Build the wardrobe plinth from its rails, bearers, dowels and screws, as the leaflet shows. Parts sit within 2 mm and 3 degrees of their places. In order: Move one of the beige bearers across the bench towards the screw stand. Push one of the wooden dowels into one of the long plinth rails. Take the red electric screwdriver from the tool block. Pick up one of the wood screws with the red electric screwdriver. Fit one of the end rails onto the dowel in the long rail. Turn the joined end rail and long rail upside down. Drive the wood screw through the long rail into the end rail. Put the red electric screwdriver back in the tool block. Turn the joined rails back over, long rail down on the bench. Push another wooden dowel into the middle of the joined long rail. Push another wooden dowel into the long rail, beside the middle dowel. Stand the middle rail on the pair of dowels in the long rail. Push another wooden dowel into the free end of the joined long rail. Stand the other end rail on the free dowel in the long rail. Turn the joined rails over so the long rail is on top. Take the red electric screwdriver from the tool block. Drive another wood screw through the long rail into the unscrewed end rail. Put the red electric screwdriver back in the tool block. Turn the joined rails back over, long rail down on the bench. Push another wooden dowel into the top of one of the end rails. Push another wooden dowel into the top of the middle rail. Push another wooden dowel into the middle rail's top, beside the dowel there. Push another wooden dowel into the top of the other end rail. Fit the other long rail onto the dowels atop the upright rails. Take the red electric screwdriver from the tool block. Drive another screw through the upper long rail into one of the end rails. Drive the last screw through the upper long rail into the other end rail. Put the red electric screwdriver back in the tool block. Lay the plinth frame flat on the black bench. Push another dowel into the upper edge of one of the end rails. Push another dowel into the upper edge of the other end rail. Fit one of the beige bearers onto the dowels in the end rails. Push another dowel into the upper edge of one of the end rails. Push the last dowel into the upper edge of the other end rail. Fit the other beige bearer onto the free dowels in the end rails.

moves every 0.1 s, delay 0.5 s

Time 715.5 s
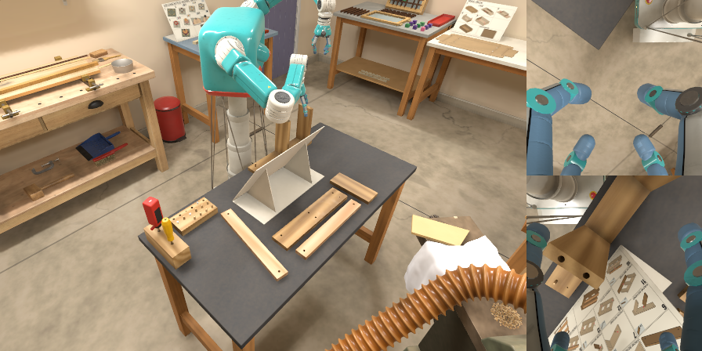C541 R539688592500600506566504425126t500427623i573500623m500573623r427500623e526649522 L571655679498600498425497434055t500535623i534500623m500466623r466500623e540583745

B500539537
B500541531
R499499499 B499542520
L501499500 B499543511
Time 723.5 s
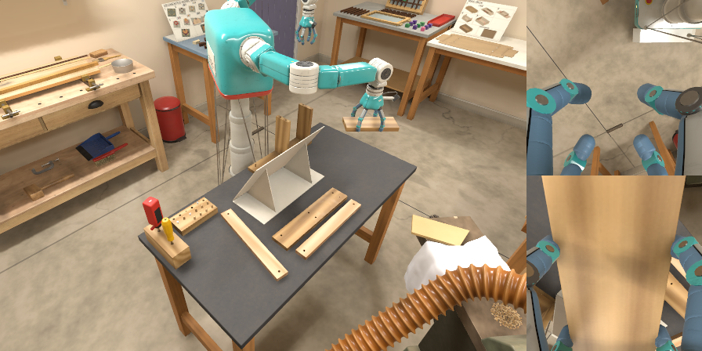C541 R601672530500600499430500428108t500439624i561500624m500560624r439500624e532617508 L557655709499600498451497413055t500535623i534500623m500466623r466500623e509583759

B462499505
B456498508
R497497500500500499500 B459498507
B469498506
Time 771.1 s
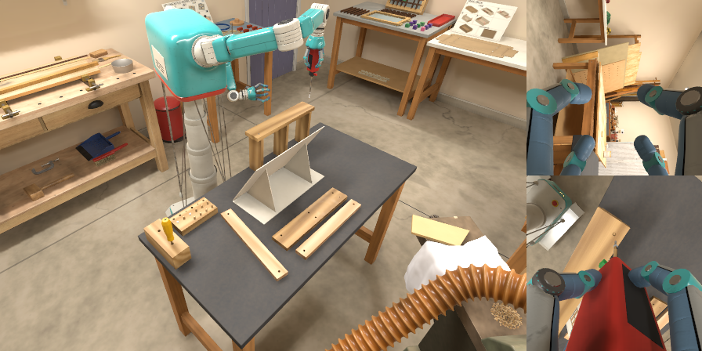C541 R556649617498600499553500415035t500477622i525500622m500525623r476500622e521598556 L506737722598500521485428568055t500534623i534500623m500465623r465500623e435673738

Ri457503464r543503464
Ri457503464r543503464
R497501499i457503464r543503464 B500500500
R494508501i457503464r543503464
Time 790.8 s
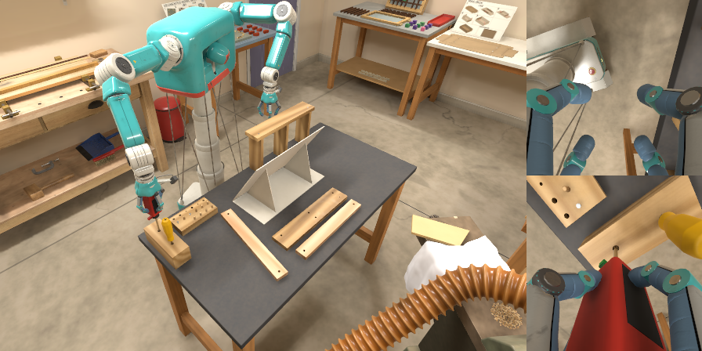C541 R403710454498600501444500417035t500477622i525500622m500525623r476500622e381613505 L508725638500600500600500509055t500534623i534500623m500465623r465500623e526613677

R499510501499500500500
R499506501
R500502501
hold
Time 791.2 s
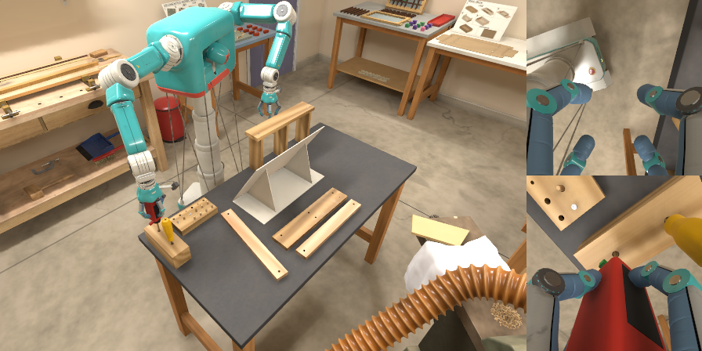C541 R403718454498600501444500417035t500477622i525500622m500525623r476500622e384618504 L508725638500600500600500509055t500534623i534500623m500465623r465500623e526613677

hold
Rt500519491i474499487m500472486r526499486
Rt500499500i499500500m500499500r501500500
R500498500t500499500i501500500m500501500r499500500
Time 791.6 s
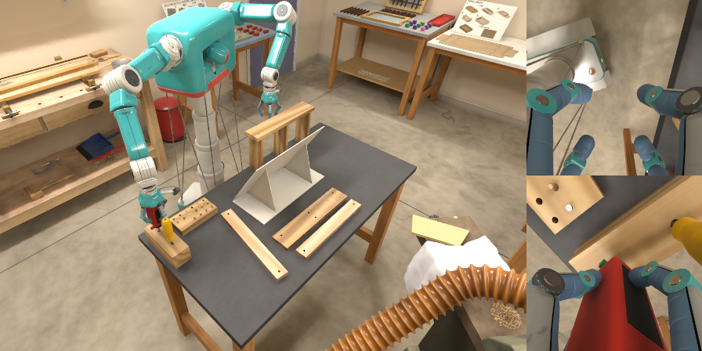C541 R403722454498600501444499417035t500477622i525500622m500525623r476500622e385620503 L508725638500600500600500509055t500534623i534500623m500465623r465500623e526613677

Rt500498500i502500500m500502500r498500500
Rt500497500i502500500m500502500r498500500
R499496501t500492500i507500500m500507500r493500500
R499487501t500491500i508500500m500508500r491500500
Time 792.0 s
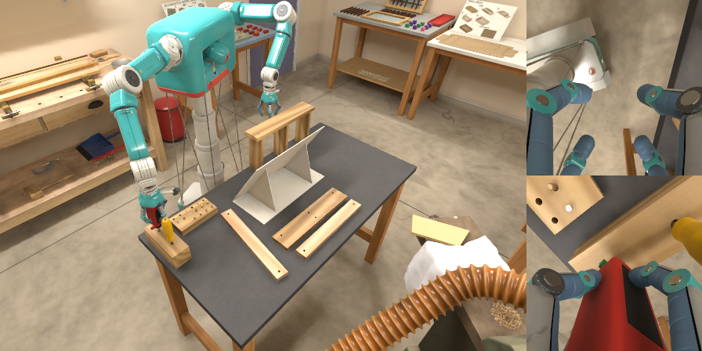C541 R403722454498600500444499417036t500477623i525500622m500526623r476500623e385620503 L508725638500600500600500509055t500534623i534500623m500465623r465500623e526613677

R499475500i506500500m500506500r493500500
R499459500
R499447500
R500441500501500500500
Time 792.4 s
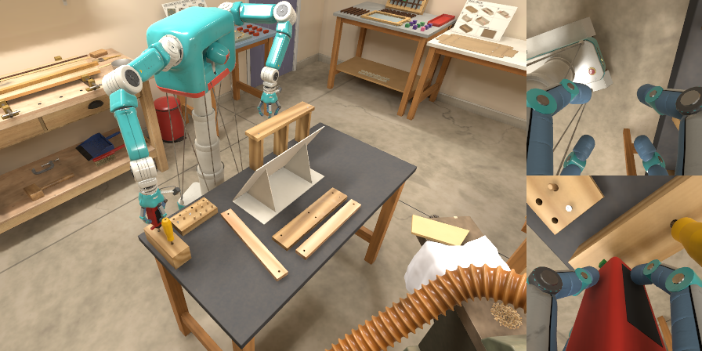C541 R403722454498600501444499417043t500473623i528500623m500529624r472500623e384619503 L508725638500600500600500509055t500534623i534500623m500465623r465500623e526613677

R500440501
R499442501
R499446500
R499456500
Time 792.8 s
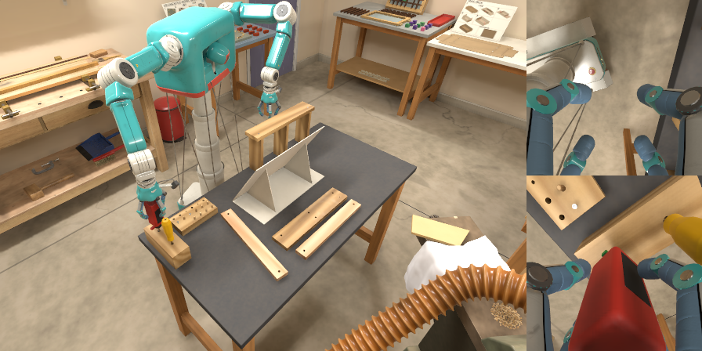C541 R403709454498600500444499417058t500465623i535500623m500536624r465500623e378610506 L508725638500600500600500509055t500534623i534500623m500465623r465500623e526613677

R500468500
R500483500
hold
hold
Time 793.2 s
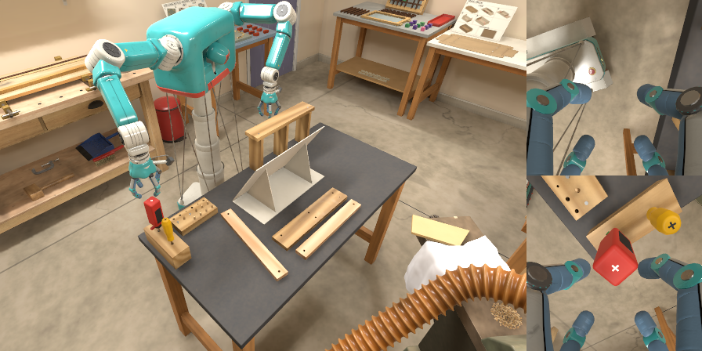C541 R403687454498600501444499417058t500465623i535500623m500536624r465500623e372602511 L508725638500600500600500509055t500534623i534500623m500465623r465500623e526613677

hold
hold
hold
R500499500
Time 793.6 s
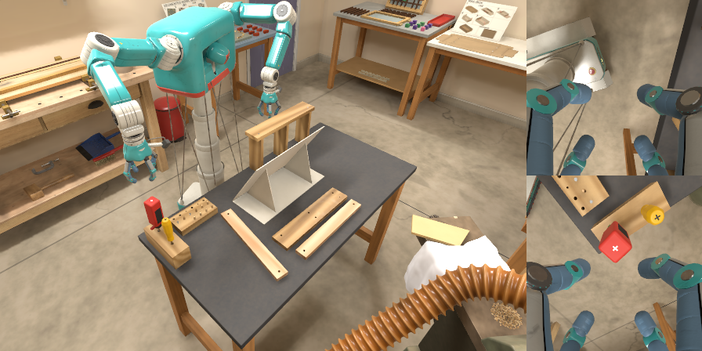C541 R403672454498600501444499417058t500465623i535500623m500536624r465500623e369599513 L508725638500600500600500509055t500534623i534500623m500465623r465500623e526613677

hold
hold
hold
R499501500 L500501500e502505504
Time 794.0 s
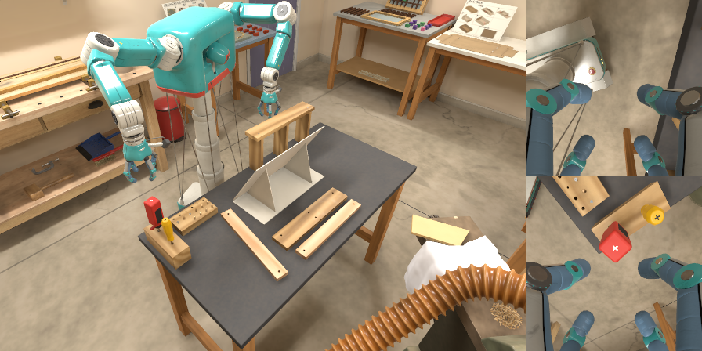C541 R403673454498600501444499417058t500465623i535500623m500536624r465500623e369599513 L508725638500600500600500509055t500534623i534500623m500465623r465500623e526613677

R499507500e501507500 L500506500e506519512
R500514501e502513500 L499514500e509533518
R500521501500501500500e502518500 L500521501e508541519
R499526500e503520499 L500526501e507544517
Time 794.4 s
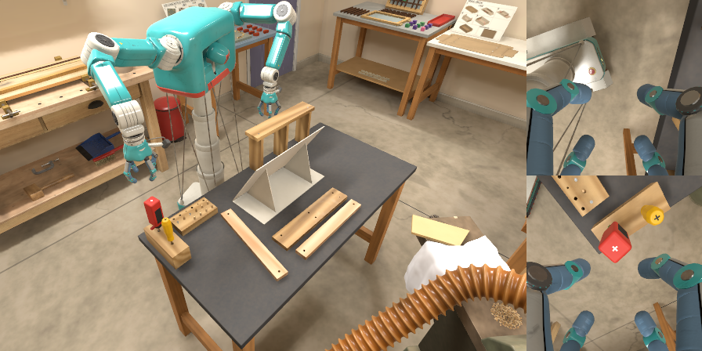C541 R403673454498600501444499417058t500465623i535500623m500536624r465500623e369599513 L508725638500600500600500509055t500534623i534500623m500465623r465500623e526613677

R499525500e503519499 L499524500e504540513
R499520500e502518500 L499520500e503533510
R499518500e502518500 L500518500e502531509
R499518500e501517501 L500518500e502530509
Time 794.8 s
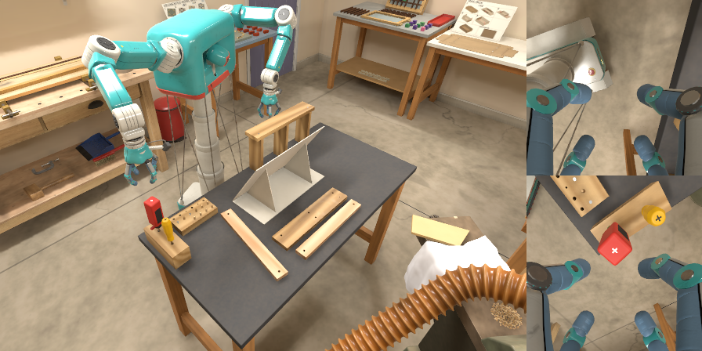C541 R403676454498600501444499417058t500465623i535500623m500536624r465500623e370602513 L508728638500600500600500509055t500534623i534500623m500465623r465500623e528620681

R499517501e501517501 L499517500e502529509
R499516501e501517501 L499516500e502531510
R499513500e502516502 L499513501e502530511
R499505500 L500506501e502522512
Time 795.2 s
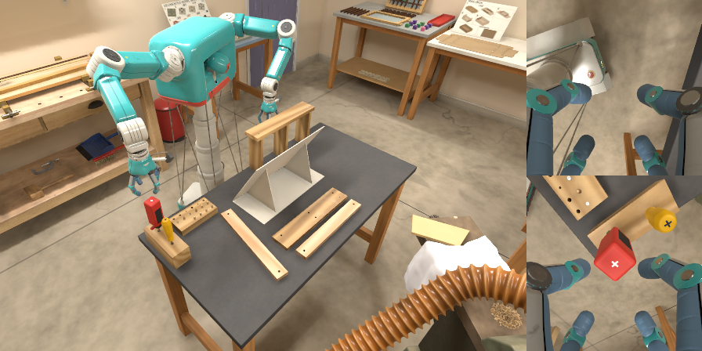C541 R403688454498600501444499417058t500465623i535500623m500536624r465500623e371612513 L508740638500600500600500509055t500534623i534500623m500465623r465500623e531641688

R499500500 L500500500e500512505
hold
hold
hold
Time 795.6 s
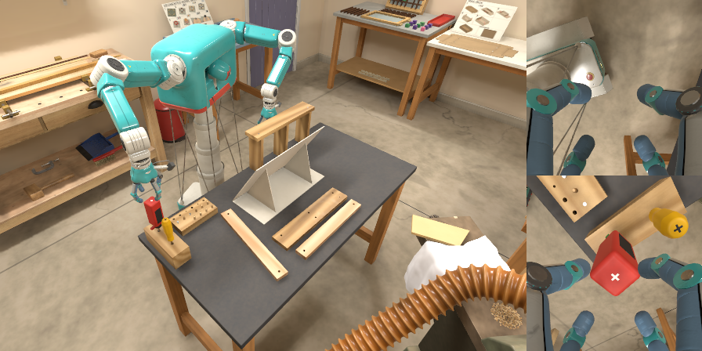C541 R403696454498600501444499417058t500465623i535500623m500536624r465500623e372619513 L508748638499600500600501508055t500534623i534500623m500465623r465500623e532654692

Rt500502500i498500500m500497500r502500500 L499498496496500495500
Rt500510500i489500500m500488500r511500500 L499495492490500490500
Rt500512500i488500500m500487499r512500500 L497492487485501485500
Rt500512500i488500500m500487499r512500500 L497492485482501481500
